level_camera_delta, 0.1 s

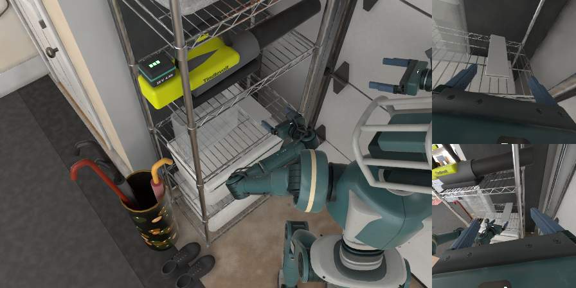R 492 856 819, -78 32 53, 56 0 83, 110. L 212 1194 909, -46 37 80, 86 -2 51, 110. Camera 1284, -2 84 55, 100 3 0

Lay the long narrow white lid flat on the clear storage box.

R500500500 L492508504496485500500
